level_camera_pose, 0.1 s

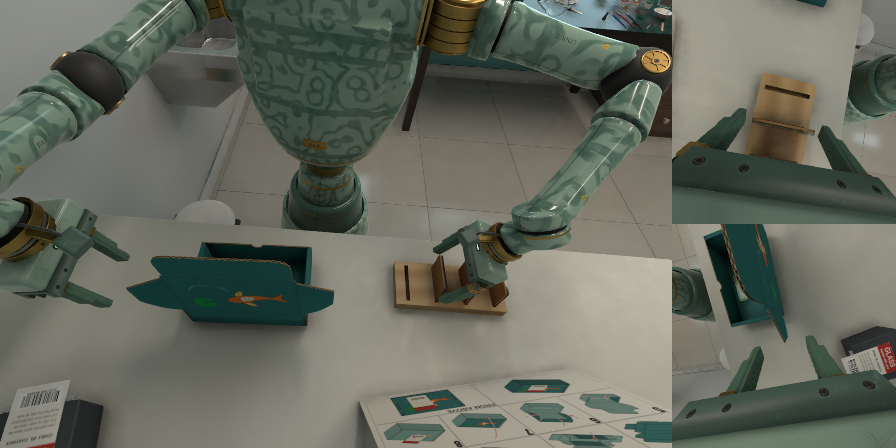R -304 454 217, 23 97 7, -3 8 -100, 60. L 245 604 313, -47 88 3, 6 0 100, 101. Base. Camera 682, 4 82 58, 100 -5 0
R424614304523597507497508400060 L561651328453588503506500600101 B500500500

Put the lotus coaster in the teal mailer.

L561651328453588502506500600076
